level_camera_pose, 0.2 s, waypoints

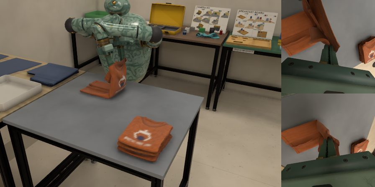R -94 485 1391, 17 93 -31, 87 -30 -40, 3. L -147 490 1272, 27 96 -12, 47 -24 -85, 2. Base. Camera 686, 1 45 89, 100 -3 0
R477621598517593469587470460003 L463623568527596488547476415002 B500500500

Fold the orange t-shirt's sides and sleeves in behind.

R474621599518594470586470459005 L461623569527596488547476415000
